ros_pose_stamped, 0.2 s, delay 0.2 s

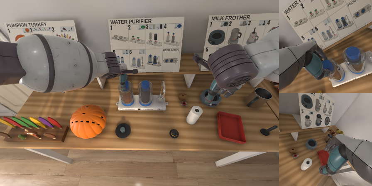R 477 -282 309, 0 0 -100, 18 -98 0, 72, tips 21 12 153, 30 104 155, 6 105 155. L 769 62 218, 0 -1 -100, -96 26 0, 36, tips 20 -28 153, 29 -87 155, 5 -82 154. Camera 272 104 741, 60 -15 -79, -30 -95 -4
right_pose: {position: {x: 0.4770, y: -0.2819, z: 0.3092}, orientation: {x: -0.996, y: -0.089, z: -0.001, w: 0.000}}
right_gripper: {position: 0.0719}
right_thumb: {thumb_x: 0.0215, thumb_y: 0.0123, thumb_z: 0.1533}
right_index: {index_x: 0.0298, index_y: 0.1044, index_z: 0.1550}
right_middle: {middle_x: 0.0058, middle_y: 0.1048, middle_z: 0.1545}
left_pose: {position: {x: 0.7687, y: 0.0624, z: 0.2177}, orientation: {x: 0.607, y: -0.795, z: 0.004, w: 0.005}}
left_gripper: {position: 0.0362}
left_thumb: {thumb_x: 0.0200, thumb_y: -0.0282, thumb_z: 0.1530}
left_index: {index_x: 0.0293, index_y: -0.0870, index_z: 0.1550}
left_middle: {middle_x: 0.0052, middle_y: -0.0825, middle_z: 0.1538}

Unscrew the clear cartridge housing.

right_pose: {position: {x: 0.4765, y: -0.2825, z: 0.3087}, orientation: {x: -0.996, y: -0.089, z: -0.001, w: 0.000}}
right_gripper: {position: 0.0725}
right_thumb: {thumb_x: 0.0216, thumb_y: 0.0119, thumb_z: 0.1533}
right_index: {index_x: 0.0298, index_y: 0.1046, index_z: 0.1550}
right_middle: {middle_x: 0.0058, middle_y: 0.1051, middle_z: 0.1545}
left_pose: {position: {x: 0.7665, y: 0.0603, z: 0.2190}, orientation: {x: 0.836, y: -0.549, z: 0.004, w: 0.004}}
left_gripper: {position: 0.0210}
left_thumb: {thumb_x: 0.0290, thumb_y: -0.0603, thumb_z: 0.1439}
left_index: {index_x: 0.0292, index_y: -0.0632, index_z: 0.1479}
left_middle: {middle_x: 0.0063, middle_y: -0.0756, middle_z: 0.1512}
